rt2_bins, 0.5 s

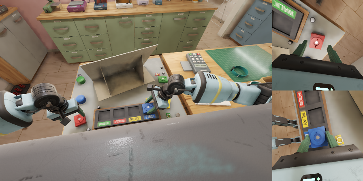R 358 -121 73, 0 50 -86, 100 1 0, 54. L 352 269 85, 1 -1 -100, -29 96 -1, 69. Base. Head -9 54. Camera 106 -11 597, 58 -9 -81, -16 -99 0

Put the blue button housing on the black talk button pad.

0 131 127 117 128 128 128 153 128 128 128 128 128 128 96 128 128 128 128 128
